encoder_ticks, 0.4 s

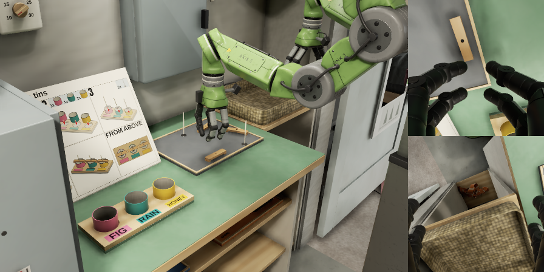R joints -8 -39 90 58 125 142 54, 426 -151 209, 0 0 -100, 20 98 0, 126, tips 18 -74 147, 18 74 147, -18 74 147, -18 -74 147. L joints 12 -36 65 72 44 -127 25, 394 270 108, 0 1 -100, -99 13 0, 20, tips 19 18 147, 18 -18 147, -18 -18 147, -18 18 146. Torso joints 811. Base. Camera -443 909 624, 72 -53 -45, -59 -81 1
1960,1607,3075,2713,3465,3661,2661,126,18,-74,147,18,74,147,-18,74,147,-18,-74,147,2189,1638,2793,2870,2551,605,2329,20,19,18,147,18,-18,147,-18,-18,147,-18,18,146,811,0,0,2048

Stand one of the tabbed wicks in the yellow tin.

1960,1608,3074,2713,3466,3661,2661,126,18,-74,147,18,74,147,-18,74,147,-18,-74,147,2003,1671,2825,2804,2559,602,2445,20,19,18,147,18,-18,147,-18,-18,147,-18,18,147,811,0,0,2048
